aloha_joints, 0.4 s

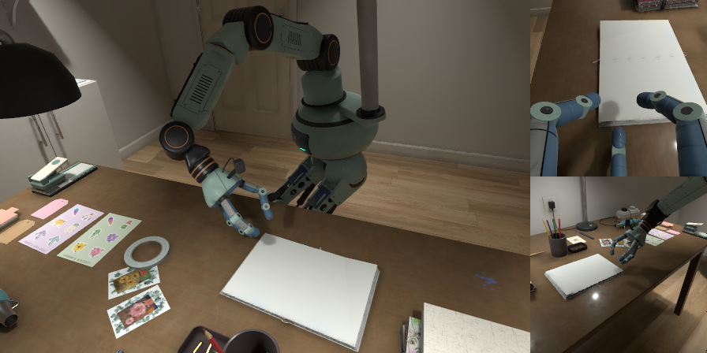R joints -32 56 64 49 67 -1, 393 501 58, -46 61 -65, 88 26 -39, 50, tips 0 -33 146, 29 17 147, -29 17 147. Torso joints 193. Camera 559 1021 517, -29 -80 -52, -93 37 -5
[-0.565, 0.984, 1.112, 0.853, 1.163, -0.026, 0.35, 0.000, -0.033, 0.146, 0.029, 0.017, 0.147, -0.029, 0.017, 0.147, 0.193]

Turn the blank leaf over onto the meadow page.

[-0.563, 0.998, 1.105, 0.854, 1.157, -0.033, 0.36, 0.000, -0.033, 0.147, 0.029, 0.016, 0.147, -0.028, 0.017, 0.147, 0.193]
